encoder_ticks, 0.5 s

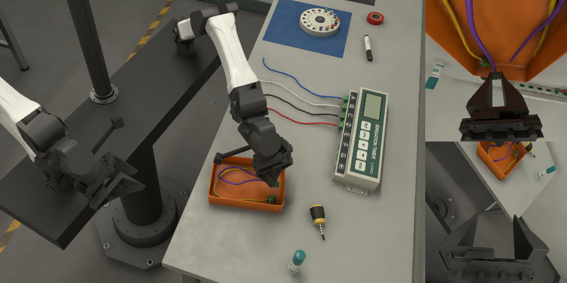R joints -7 -62 163 42 69 117, 258 -227 134, 60 28 -75, 75 -52 41, 75. L joints 38 49 68 33 116 57, 532 -17 53, 62 6 -78, -36 91 -22, 19. Camera 663 -585 966, -29 53 -80, 86 50 2
1964,1348,3900,2525,2835,3374,75,2480,2608,2818,2424,3363,2697,19

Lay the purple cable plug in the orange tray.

1964,1348,3900,2525,2835,3374,75,2481,2654,2782,2441,3347,2715,9
